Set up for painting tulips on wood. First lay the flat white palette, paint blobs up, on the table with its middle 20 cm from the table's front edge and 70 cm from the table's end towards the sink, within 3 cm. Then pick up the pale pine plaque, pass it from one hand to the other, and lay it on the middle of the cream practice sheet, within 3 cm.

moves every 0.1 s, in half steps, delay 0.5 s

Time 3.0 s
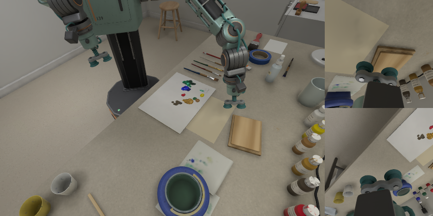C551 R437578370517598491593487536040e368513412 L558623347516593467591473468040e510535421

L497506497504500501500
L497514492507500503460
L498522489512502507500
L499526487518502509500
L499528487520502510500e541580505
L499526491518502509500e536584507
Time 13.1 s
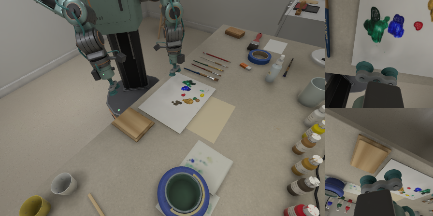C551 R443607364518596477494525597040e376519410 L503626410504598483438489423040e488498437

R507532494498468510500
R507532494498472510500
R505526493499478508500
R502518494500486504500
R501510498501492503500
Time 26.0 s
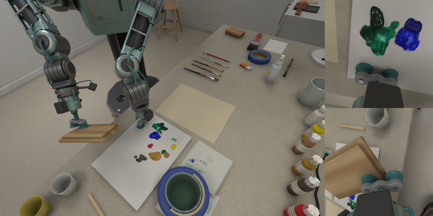C551 R419609324516577439411538524000e374522408 L467638346500600500438499422040e481549413

L509450478467516498500
L509450478467516496500
L511450478468516494500
L511446476471518493500
L510442474471520491500
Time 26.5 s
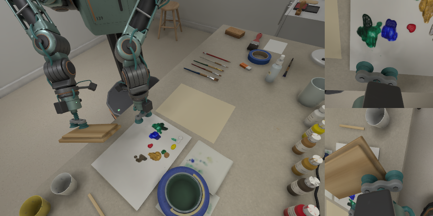C551 R419609324516577439411538524000e374522408 L469623342500597477431483430040e492532418

L510432468477524487500
L510422463483526483500
L497418458493528480500
L480422458502528477500
L452446464506526474500
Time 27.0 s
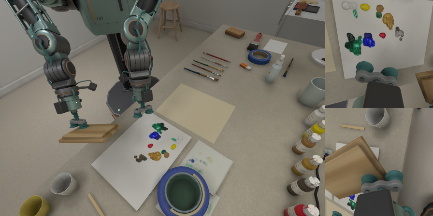C551 R419609324516577439411538524000e374522408 L471611336499588453421470447040e498524422

L421478478506524474500
L408504488502520477500
L416518495499516480500e429526490
L435518501497510486500
L456514502497506490500
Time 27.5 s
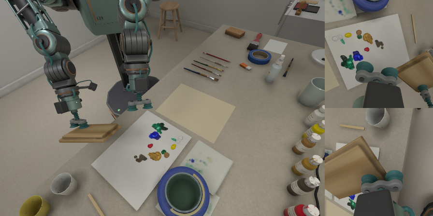C551 R419609324516577439411538524000e374522408 L470589325500583444406481473040e488516424

L476508501
L489502500
L498500499498500499500
hold
hold
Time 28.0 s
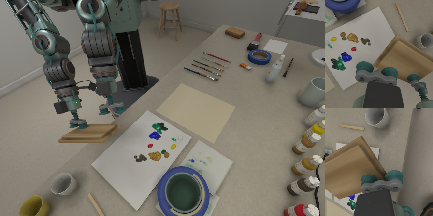C551 R419609324516577439411538524000e374522408 L450591323506583444401499488040e470521422

L499510491500500500460
L499522480
L499532474
L497532473500502500500
L500528478
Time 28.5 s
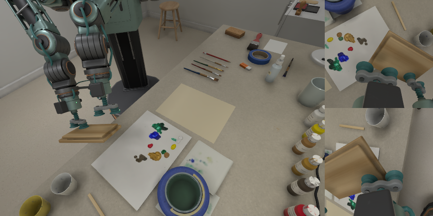C551 R419609324516577439411538524000e374522408 L448592323507582443401500488040e469522422

L499522485
L501518487500500500500
L502516490
L501508492
L503504497
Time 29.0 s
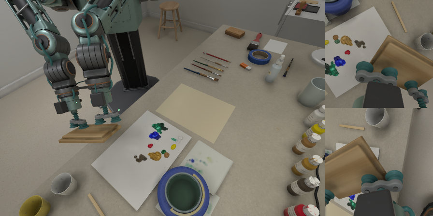C551 R419609324516577439411538524000e374522408 L447598318506582443401500489000e466532418

L503502499
hold
R499498502498498499530
hold
hold
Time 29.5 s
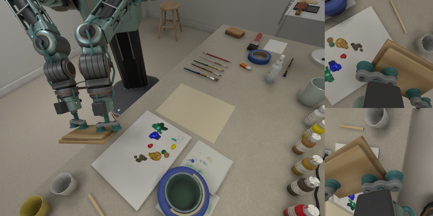C551 R419609324516578439411538525000e374522408 L447602315504582443400499491000e466537417

hold
hold
hold
hold
hold
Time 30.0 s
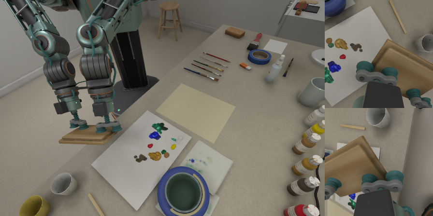C551 R419609324518577438411539523000e373522408 L447602315504582443400498491000e466537417

R499500502
R499492508
R494482515
R484470520498500499500
R471464519496500499500e478458519
R449466510494500500500e467460519
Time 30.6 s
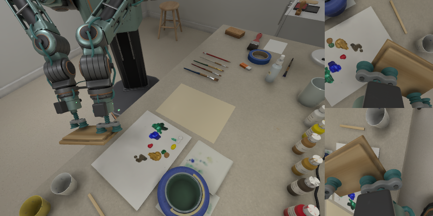C551 R419609324516577438411538524040e374522408 L447602315505582443400499490000e465537417

R432472499493502502500e454470514
R427478493493502502500
R435484490
R452488492497500501500
R469492497
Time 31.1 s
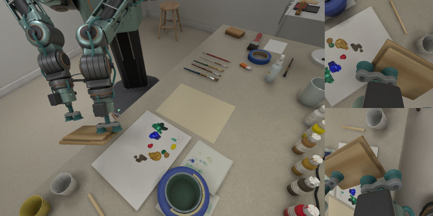C551 R412602328517575436411539523040e368513412 L447602315504582443400499490000e465537417

R484496498
hold
R500498500498500499500
hold
hold
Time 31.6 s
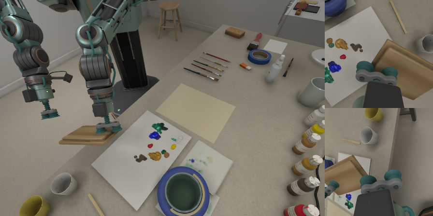C551 R398598327516573433411539522040e359510413 L447602315505582443400499490000e466537417

R500500500
hold
hold
R500498500
hold
hold
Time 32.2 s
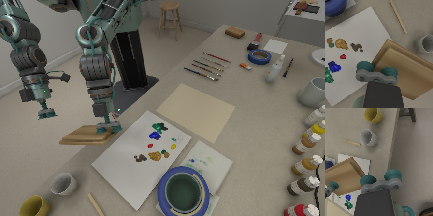C551 R397598326516572433411539521040e358509414 L447602315505582443400499490000e466537417

hold
L518504509501498498500
L538508517501500498500
L564510529503504499500
L582510538501508498500
L595502543496510499500
L598494546493510495500
L600484547489510489500
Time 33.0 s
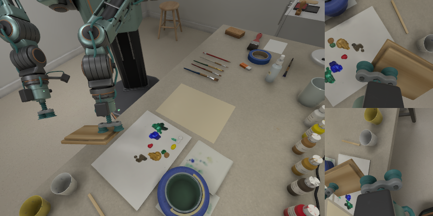C551 R397597326516572433411539521040e358509414 L450603316504582443400499491000e467536417

L600478547484510485500
L600472545484510481500e568450541
L600474545488508476500e555456541
R500500500 L599484543501506475500
L596494541518506477500
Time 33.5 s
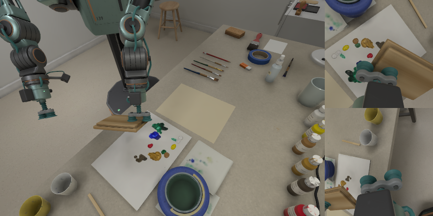C551 R397597326516572433411539521040e358509414 L475603327499579439400501502000e494519423

L588506538529506481500
L579520535534506485500
L569534531536504490500
L565542527537504493500
L561550526537506497500
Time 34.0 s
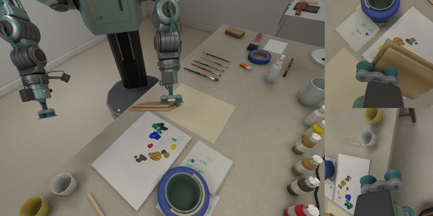C551 R397597326516572433411539521040e357509414 L502598339505577437402518513000e509509433

L557556524537506499500
L557564524536506501500
L557570524535506503500
L552574522532504501500
L544572519526502499500
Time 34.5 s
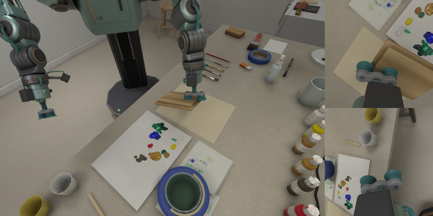C551 R397597326516572433411539521040e357509414 L519606347507592462405518526000e511511432

L527560513516502498500
L511546504508502497500
L502532501
L500524500500500500530
L500514500
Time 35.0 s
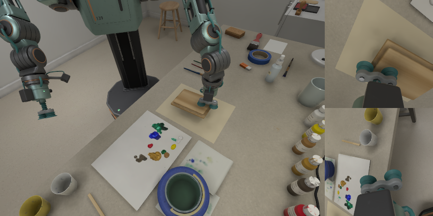C551 R397597326516572433411539521040e358509414 L533624353501600494406503535000e514529424

hold
hold
hold
hold
L500482500
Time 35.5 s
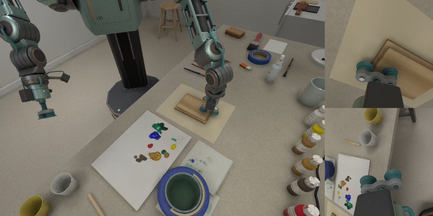C551 R397597327516572433411539521040e358509414 L536634354499600500407499536040e515541421

L499462504496500499500
L494446515485500494500
L488440530474500490500
L485442539468500488500e519394557
R499498502 L484448541466502487500e520408559
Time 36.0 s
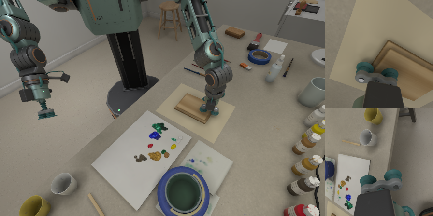C551 R397597326516572433411539521040e358509414 L536633354500600500407500536040e514540421

L484454541466502487500
L482458540466500489500
L482458542466500489500
L483458545466500487500
L485458545468500488500
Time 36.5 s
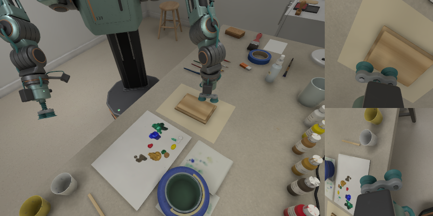C551 R397597327516572433411539521040e358509414 L534620360507598480407514535040e517521429

L484460541472500489500
L487466534479500492500
L490474526487500495500
L495486513
L499496504498500499500
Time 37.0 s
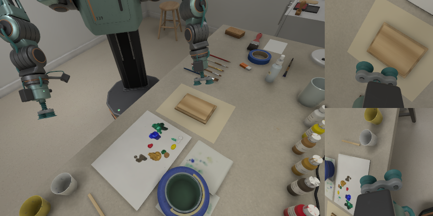C551 R397597326516572433411539521040e357509414 L529609372518585451410535528040e520503444

hold
hold
hold
hold
hold
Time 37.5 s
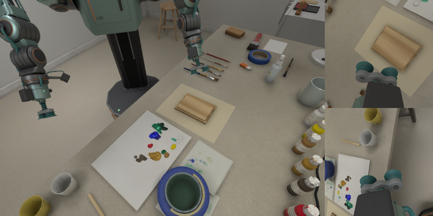C551 R397597327516572433411539521040e357509414 L527602378522577440412543522040e520495452

hold
hold
hold
hold
hold
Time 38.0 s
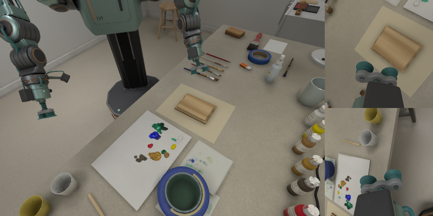C551 R397597326516572433411539521040e357509414 L527602378522576439412543522040e520495452

hold
hold
hold
hold
hold
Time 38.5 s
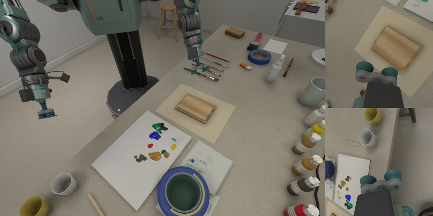C551 R397597326516572433411539521040e357509414 L527602378522576439412543522040e520495452

done
